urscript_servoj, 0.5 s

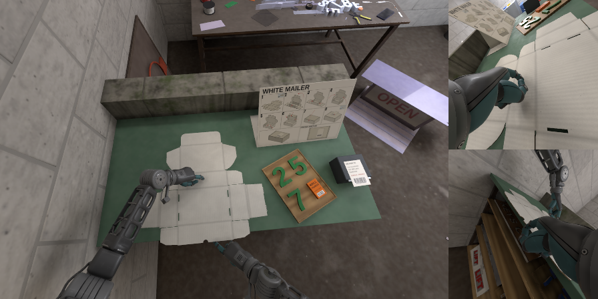R joints -34 24 -42 99 -45 -9 40, 159 -16 837, 19 18 -97, 68 68 26, 0, tips 33 78 94, 29 110 122, 6 40 64, -10 38 59. L joints 6 20 -26 81 50 -56 -54, 450 137 872, -2 3 -100, -44 90 4, 0, tips 33 -78 94, 29 -111 121, 6 -40 64, -10 -38 59. Torso joints 596. Base. Head -5 66. Camera 220 -5 1737, 41 -4 -91, -9 -100 0
servoj([-0.6007, 0.4143, -0.7351, 1.7305, -0.7819, -0.1529, 0.6913]) # right
rq_move(255) # right
set_thumb([0.033, 0.078, 0.094]) # right
set_index([0.029, 0.110, 0.122]) # right
set_middle([0.006, 0.040, 0.064]) # right
set_ring([-0.010, 0.038, 0.059]) # right
servoj([0.1117, 0.3493, -0.4592, 1.4209, 0.8650, -0.9705, -0.9361]) # left
rq_move(255) # left
set_thumb([0.033, -0.078, 0.094]) # left
set_index([0.029, -0.111, 0.121]) # left
set_middle([0.006, -0.040, 0.064]) # left
set_ring([-0.010, -0.038, 0.059]) # left
set_torso([0.596])
set_base([0.000, 0.000, 0.0000])
set_head([-0.0884, 1.1512])

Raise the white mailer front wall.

servoj([-0.5895, 0.4977, -0.7864, 1.8610, -0.7181, -0.2433, 0.6797]) # right
set_index([0.029, 0.111, 0.121]) # right
set_middle([0.006, 0.040, 0.063]) # right
set_ring([-0.010, 0.037, 0.059]) # right
servoj([0.1218, 0.3405, -0.4791, 1.3974, 0.8043, -0.9786, -0.9007]) # left
set_index([0.026, -0.098, 0.124]) # left
set_middle([0.006, -0.040, 0.063]) # left
set_base([0.000, 0.000, -0.0002])
